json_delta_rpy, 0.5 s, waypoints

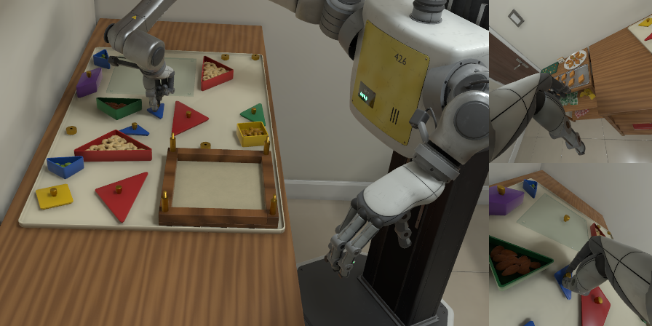R 516 -434 32, 0 0 -100, -62 -78 0, 2, tips 16 36 134, 17 61 135, 7 47 78, -11 44 69. L 472 422 234, 0 0 -100, -100 0 0, 104, tips 9 10 133, 25 -112 135, 6 -113 135, -11 -113 131. Base. Camera 943 894 810, -39 -72 -57, -90 43 6

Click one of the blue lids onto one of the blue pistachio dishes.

{"right": {"position": {"x": -0.1, "y": 0.7, "z": 12.8}, "grip": 0.00, "thumb": {"thumb_x": 0.8, "thumb_y": 12.8, "thumb_z": -3.5}, "index": {"index_x": 2.0, "index_y": -13.0, "index_z": -5.0}, "middle": {"middle_x": 0.0, "middle_y": 0.1, "middle_z": -4.8}, "ring": {"ring_x": 0.0, "ring_y": 1.0, "ring_z": -5.6}}, "left": {"position": {"x": -0.3, "y": -0.5, "z": 0.3}, "rotation": {"roll": 0.1, "pitch": 0.2, "yaw": 0.0}}, "base": {"forward": 1.0, "left": 0.2, "turn_left": 0.0}}
